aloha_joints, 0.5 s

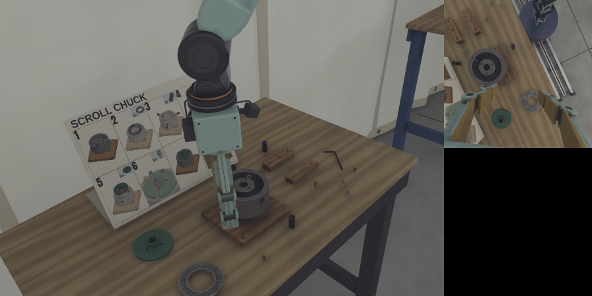R joints 47 38 110 -2 33 -12, 513 -525 1021, -2 0 -100, 56 83 -1, 116. Torso joints 223. Camera 922 -4 1597, -52 -65 -56, -75 66 -8
[0.820, 0.661, 1.928, -0.028, 0.571, -0.204, 0.66, 0.223]

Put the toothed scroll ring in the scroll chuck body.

[0.728, 0.782, 1.827, 0.004, 0.537, -0.046, 0.66, 0.223]
